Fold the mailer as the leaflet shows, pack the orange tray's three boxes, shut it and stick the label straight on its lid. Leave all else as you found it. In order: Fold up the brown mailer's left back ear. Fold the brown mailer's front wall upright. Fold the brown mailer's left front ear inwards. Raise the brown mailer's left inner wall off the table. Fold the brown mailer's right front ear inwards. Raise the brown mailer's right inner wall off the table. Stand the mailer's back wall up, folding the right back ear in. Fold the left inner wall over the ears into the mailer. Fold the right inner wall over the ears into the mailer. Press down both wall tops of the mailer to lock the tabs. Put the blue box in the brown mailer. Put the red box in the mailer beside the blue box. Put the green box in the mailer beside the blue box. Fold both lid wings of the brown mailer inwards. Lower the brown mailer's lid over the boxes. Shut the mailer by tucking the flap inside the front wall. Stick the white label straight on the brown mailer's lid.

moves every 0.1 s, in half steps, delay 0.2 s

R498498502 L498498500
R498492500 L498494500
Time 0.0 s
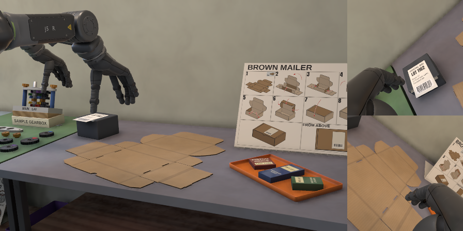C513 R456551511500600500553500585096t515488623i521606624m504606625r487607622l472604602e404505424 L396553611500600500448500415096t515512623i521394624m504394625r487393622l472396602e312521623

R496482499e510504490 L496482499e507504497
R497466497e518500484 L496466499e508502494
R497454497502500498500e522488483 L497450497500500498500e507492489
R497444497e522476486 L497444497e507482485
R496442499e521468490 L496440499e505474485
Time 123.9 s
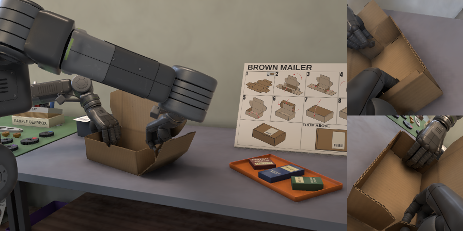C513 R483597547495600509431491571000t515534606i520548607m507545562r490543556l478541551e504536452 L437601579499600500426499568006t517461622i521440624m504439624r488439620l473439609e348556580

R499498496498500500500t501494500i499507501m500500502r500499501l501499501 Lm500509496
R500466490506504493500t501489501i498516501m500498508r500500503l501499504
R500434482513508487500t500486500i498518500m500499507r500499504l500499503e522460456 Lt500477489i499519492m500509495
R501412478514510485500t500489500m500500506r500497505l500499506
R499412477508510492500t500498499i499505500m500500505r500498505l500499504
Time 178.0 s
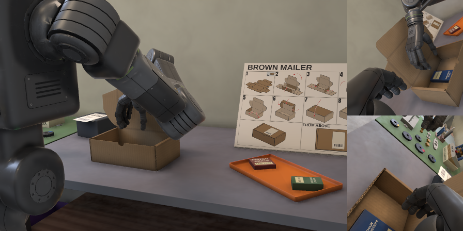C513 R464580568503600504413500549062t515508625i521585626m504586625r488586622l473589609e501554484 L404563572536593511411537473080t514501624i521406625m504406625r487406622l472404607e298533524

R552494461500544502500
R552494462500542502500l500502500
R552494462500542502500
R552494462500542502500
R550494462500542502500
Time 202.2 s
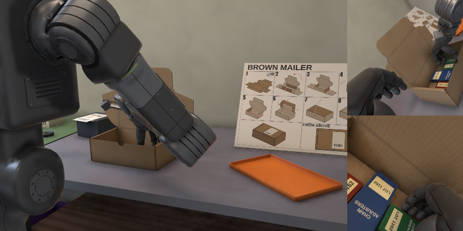C513 R477599559500600500548500588055t515511624i521582626m504582625r487582622l472592608e505563469 L404563571536593511411537473080t514501624i521406625m504406625r487406622l472404607e298533524

R500428498l500496500
R502470498l500496500
hold
Rl500499500
hold
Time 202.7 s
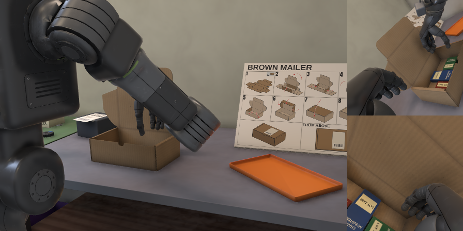C513 R477580559500600500548500588055t515511624i521582626m504582625r487582622l472585609e507557474 L404563571536593511411537473080t514501624i521406625m504406625r487406622l472404607e298533524

hold
hold
R500500500
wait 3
R489472475500498500500t500494500i500506500m500506500r500506500l500506500 L526492496505514503500
R480448452500496500500t500489500i500511500m500512500r500512500l501508499 L545488492510528509500
R485444449502492498500t500489500i500511500m500511500r500511500l501507498 L551486491512532509500
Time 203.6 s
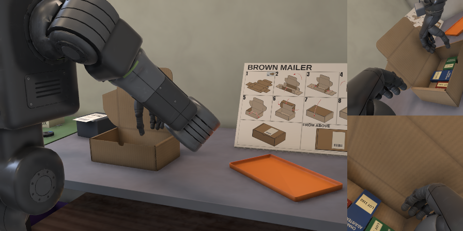C513 R477580559500600500547500588055t515511624i521582626m504582625r487582622l472584609e507557474 L404563571536593511411537473080t514501624i521406625m504406625r487406622l472404607e298533524

R498462463502488498500l500505498 L541490493510526509500e519438568
R503474470500486498500 L536490494509522506500e523470550
R506478473501480496500 L538490494511524507500e532522538
R514480474503472495500 L545488494510528509500
R522482476505466495500 L553486492512532509500
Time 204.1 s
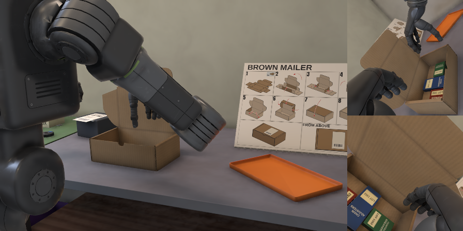C513 R474570549502600501539498592080t515499625i521594626m504594625r487594622l473593608e512556471 L414560570532594511405532498080t514501624i521406625m504406625r487406622l472404607e304522542

R526484475505464495500 L558484491514536509500
R527486473506462493500 L560484489514536509500
R527486473506462493500 L558484489514536511500
R526484475506462493500 L558482491514536511500
R526484475505462495500 L556484490514536509500
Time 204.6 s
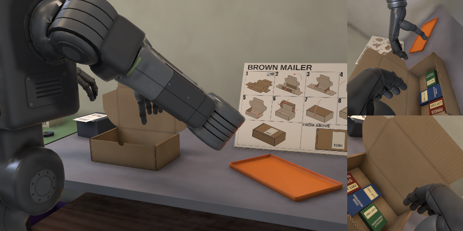C513 R479566544506600506514493599080t515499625i521594626m504594625r487594622l473594607e520553462 L425558568528595513406524525080t514501624i521406625m504406625r487406622l472404607e318536550

R527484473505462495500 L545486492513530507500
R527486473505462495500 L524492493
R525486473506462493500e535464446
R525484473506462493500 L498498498500500500500
R525484473506462493500
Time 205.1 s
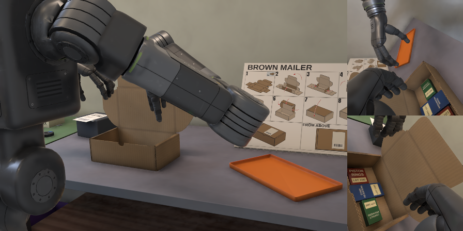C513 R485563538508599513481489598080t515499625i521594626m504594625r487594622l473594607e529547449 L437555567525596516415514550080t514501624i521406625m504406625r487406622l472404607e336541560

R526484475505462495500
R526486475505462495500
R527484473506462493500
R527484473506462493500
R526484475506462493500
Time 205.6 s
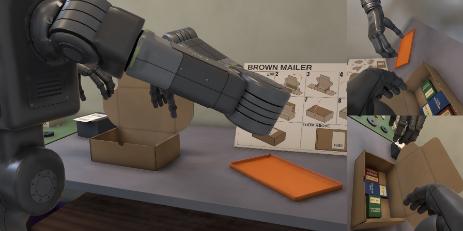C513 R491559532508598520450486586080t515499625i521594626m504594625r487594622l473594607e535538437 L436555567525596516415514550080t514501624i521406625m504406625r487406622l472404607e336541560

R526486475506462493500
R526486475506460493500
R521488478503468495500
hold
hold
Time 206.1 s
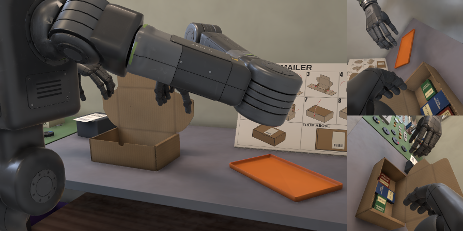C513 R498556526506596527425486564080t515499625i521594626m504594625r487594622l473594607e538532429 L436555567525596516415514550080t514501624i521406625m504406625r487406622l472404607e336541560

R498498500500500500500
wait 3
L498498498
L498496498
hold
L498498498
